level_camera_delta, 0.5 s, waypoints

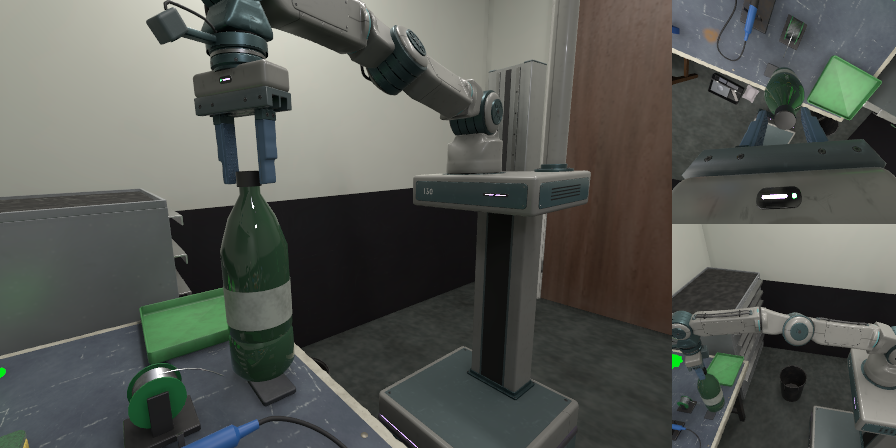R -110 6 411, 0 100 1, -89 0 45, 48. Camera 1028, -1 18 98, 100 4 0

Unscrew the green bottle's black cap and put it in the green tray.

R500501501500499500456
